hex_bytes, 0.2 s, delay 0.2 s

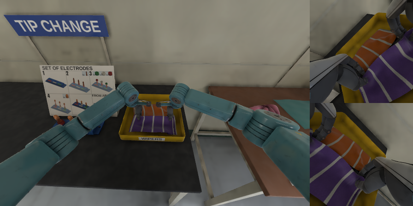R 86 493 405, -1 97 -25, 3 25 97, 4, tips 16 39 123, 21 57 124, 4 58 124. L -91 489 409, 0 97 -25, -3 -25 -97, 5, tips 16 -38 123, 21 -56 125, 4 -59 125. Base. Head 0 43. Camera 535, 0 68 73, 100 0 0

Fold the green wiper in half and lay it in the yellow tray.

7FE8187DA800800800AC68008008008008008008008008008007E67D2800800800AC1800800800800800800800800800800800800800800
